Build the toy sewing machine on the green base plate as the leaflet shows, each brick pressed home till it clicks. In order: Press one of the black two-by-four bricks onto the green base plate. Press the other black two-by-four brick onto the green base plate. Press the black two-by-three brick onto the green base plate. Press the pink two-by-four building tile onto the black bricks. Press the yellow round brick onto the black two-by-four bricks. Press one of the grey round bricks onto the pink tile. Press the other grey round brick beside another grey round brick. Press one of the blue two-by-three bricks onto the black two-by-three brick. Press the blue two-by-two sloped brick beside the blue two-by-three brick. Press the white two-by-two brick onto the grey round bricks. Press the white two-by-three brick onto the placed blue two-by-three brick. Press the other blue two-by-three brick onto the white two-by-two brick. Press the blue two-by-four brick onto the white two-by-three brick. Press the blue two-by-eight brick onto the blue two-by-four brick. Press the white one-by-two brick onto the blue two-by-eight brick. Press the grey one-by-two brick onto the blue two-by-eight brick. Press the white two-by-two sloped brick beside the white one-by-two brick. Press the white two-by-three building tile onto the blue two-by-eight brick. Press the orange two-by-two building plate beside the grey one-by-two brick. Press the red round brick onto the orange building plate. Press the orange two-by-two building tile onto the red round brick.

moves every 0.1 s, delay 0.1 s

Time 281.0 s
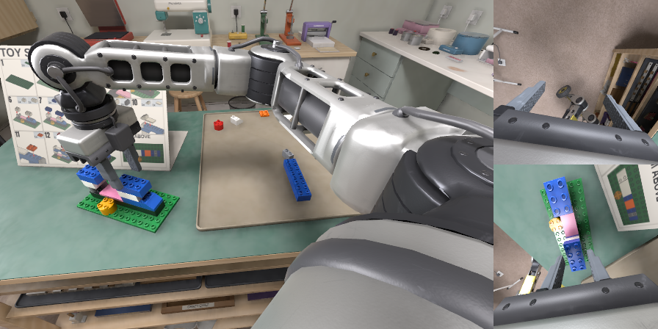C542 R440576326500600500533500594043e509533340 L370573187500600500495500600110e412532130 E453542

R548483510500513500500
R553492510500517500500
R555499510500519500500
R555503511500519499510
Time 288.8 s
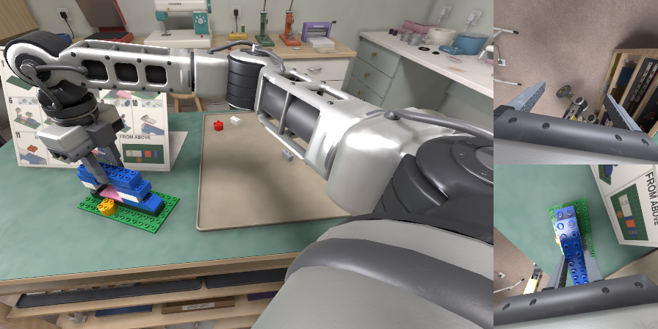C542 R430578328500600500532500595031e501533337 L369573187500600500495500600110e412532131 E453542

R500517500
R500521500
hold
hold
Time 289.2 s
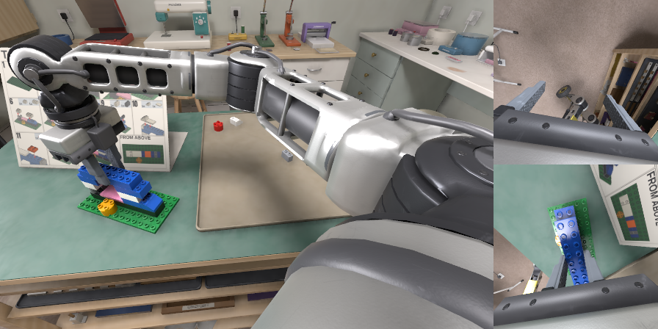C542 R429579328499600500532500595031e500534337 L369574187500600500495500600110e411532131 E453542

R500509500
R500500500
R500497500
R500495500
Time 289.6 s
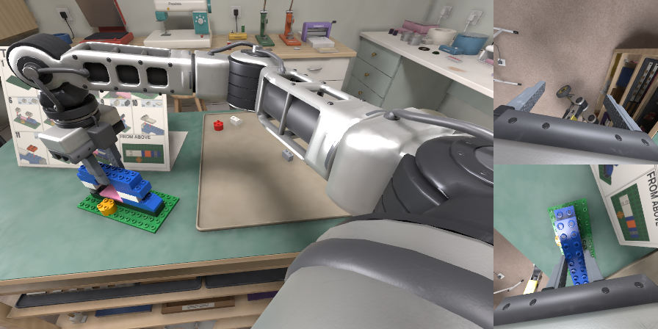C542 R430578328500600500532500595031e501534337 L370574187500600500495500600110e412532130 E453542

R500495500
R500496500
hold
hold
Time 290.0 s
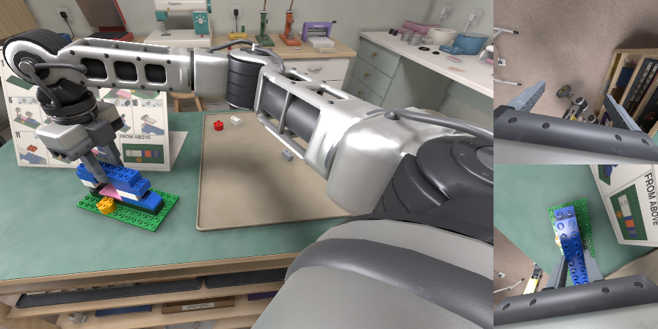C542 R430577328500600500532500595031e501533336 L370573187500600500495500600110e412532130 E453542

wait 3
R500501500
R500503500
R500504500
R500503500
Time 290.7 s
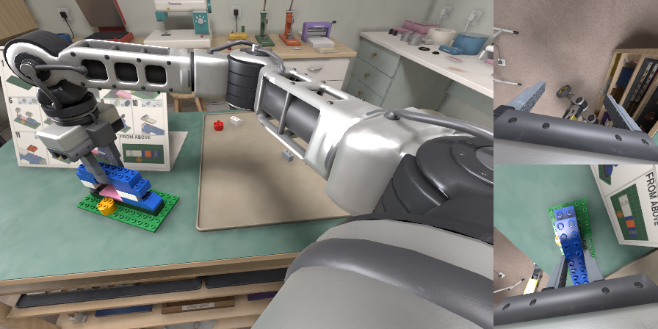C542 R430578328500600500532500595031e501533336 L370573187500600500495500600110e412532130 E453542

R500502500
R500503500
hold
hold
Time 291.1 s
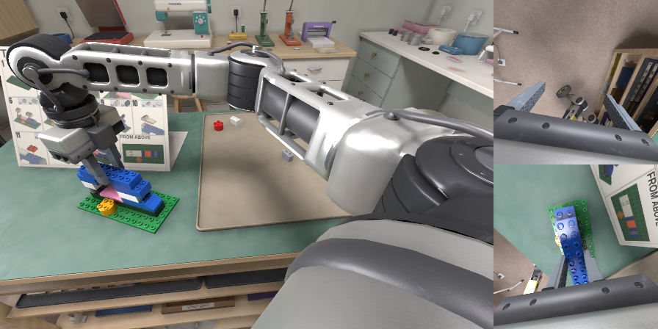C542 R430579328499600500532500595031e501534337 L370573187500600500495500600110e412532130 E453542

R500501500
R500501500500500499514
R500500500500500499512
hold
hold
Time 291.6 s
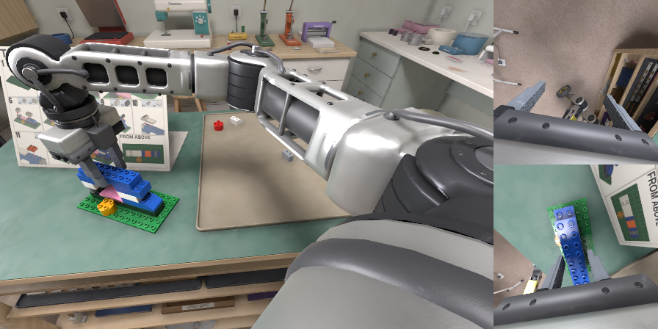C542 R430579328500600500532500595043e501534337 L370574187500600500495500600110e412532130 E453542

R501498500
R502487500
R507476501
R522472502500498500500
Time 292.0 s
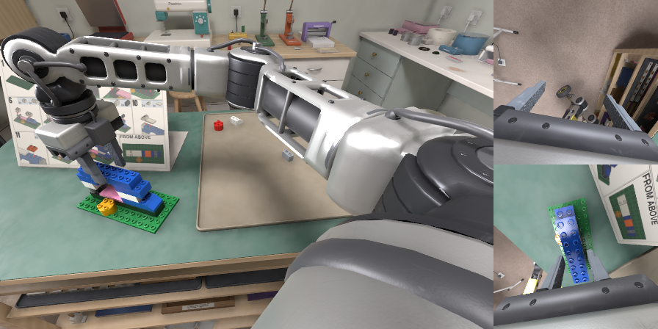C542 R430575328500600500532500595043e501533336 L370574187500600500495500600110e412532130 E453542

R538475504500496500500e535482514
R549484505500494500500e548483516
R553493505499492500500
R555499505499490499500
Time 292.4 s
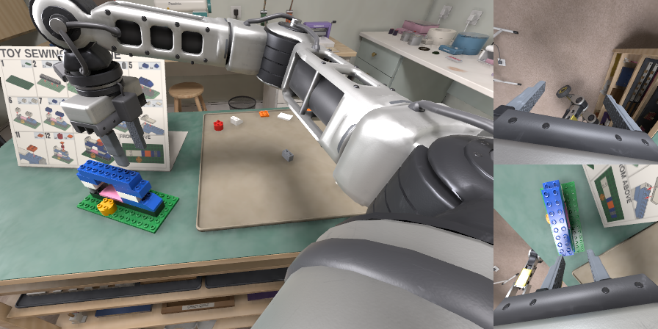C542 R447566330500600501526499597043e514526341 L370573187500600500495500600110e412532130 E453542

R555501505500490499510
R556503505500490499500
R556505505499490499500
R556506505499490499500
